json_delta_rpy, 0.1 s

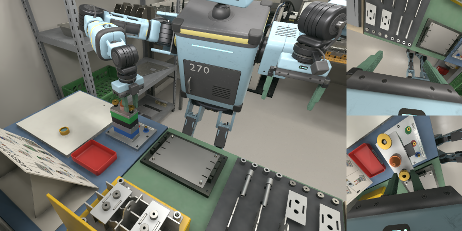R 410 -227 176, 0 0 -100, -94 34 0, 33. L 370 290 343, 0 0 -100, 0 -100 0, 110. Base. Camera 950 191 648, -73 -31 -61, -42 91 3

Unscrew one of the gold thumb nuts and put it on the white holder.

{"right": {"rotation": {"roll": 0.0, "pitch": 0.1, "yaw": -12.1}}}
